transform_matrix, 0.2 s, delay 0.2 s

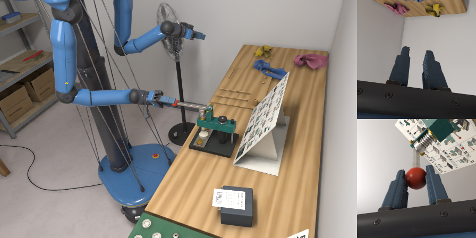R 430 -90 979, 100 -1 3, 3 55 -83, 32. L 392 393 1109, 58 69 -43, -77 64 0, 24. Base. Camera 956 -1031 1717, -38 69 -61, 91 41 -10
right matrix: 0.009 0.025 1.000 0.430 -0.833 0.553 -0.006 -0.090 -0.553 -0.833 0.026 0.979; gripper: 0.032
left matrix: -0.278 -0.765 0.580 0.392 -0.326 0.643 0.693 0.393 -0.904 0.004 -0.428 1.109; gripper: 0.024
base: 0.000 0.000 0.000

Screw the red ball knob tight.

right matrix: 0.031 0.006 1.000 0.430 -0.093 0.996 -0.003 -0.090 -0.995 -0.093 0.031 0.978; gripper: 0.000
left matrix: -0.279 -0.765 0.580 0.392 -0.326 0.643 0.693 0.394 -0.904 0.004 -0.429 1.109
